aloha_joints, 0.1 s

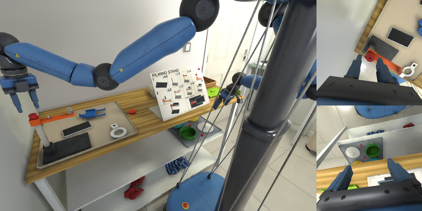R joints -6 -49 137 -2 -68 6, 226 -208 42, 35 0 -94, 0 100 0, 94. L joints 61 51 66 -2 -111 137, 378 771 256, 3 11 -99, 33 -94 -9, 40. Torso joints 780. Base. Camera -307 584 538, 75 -44 -50, -51 -86 -1
[1.070, 0.896, 1.148, -0.026, -1.934, 2.392, 0.43, -0.101, -0.852, 2.392, -0.036, -1.180, 0.104, 1.00, 0.780, 0.000, 0.000, 0.000]

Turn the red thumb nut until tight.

[1.076, 0.935, 1.051, -0.014, -1.944, 2.567, 0.43, -0.099, -0.853, 2.392, -0.035, -1.180, 0.102, 1.00, 0.780, 0.000, 0.000, 0.000]
